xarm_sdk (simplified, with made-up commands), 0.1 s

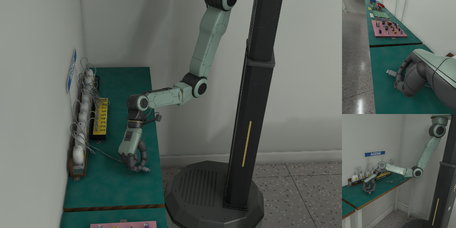R 315 522 13, -35 11 -93, 43 90 -5, 0, tips 22 47 129, 25 65 131, 8 52 82, -13 48 74. Base. Camera 44 1732 1114, 11 -82 -56, -99 -15 4
arm.set_servo_cartesian([315.3, 521.9, 13.1, -176.9, -21.3, 153.6])
arm.set_gripper_position(0)
arm.move_thumb(22.4, 47.4, 128.7)
arm.move_index(25.1, 64.9, 130.8)
arm.move_middle(8.0, 52.2, 82.4)
arm.move_ring(-13.3, 48.3, 73.6)
base.move(0.0, 0.0, 0.0)

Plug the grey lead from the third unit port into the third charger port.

arm.set_servo_cartesian([318.3, 521.0, 21.9, -176.8, -21.3, 153.6])
arm.move_thumb(23.2, 52.5, 126.1)
arm.move_index(25.9, 60.0, 128.2)
arm.move_middle(8.0, 52.3, 79.6)
arm.move_ring(-13.3, 49.4, 71.4)
base.move(0.1, 0.0, 0.0)
